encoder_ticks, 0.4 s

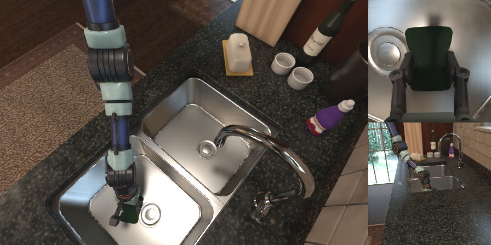R joints 46 17 42 -7 -39 17, 311 -344 30, 19 -30 -94, -85 -53 0, 46. Torso joints 417. Base. Camera 468 -247 836, -28 33 -90, 74 67 2
2569,2246,2523,1973,1604,2238,46,417,0,0,2048

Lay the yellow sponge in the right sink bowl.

2569,2238,2544,1975,1591,2235,45,412,0,0,2048
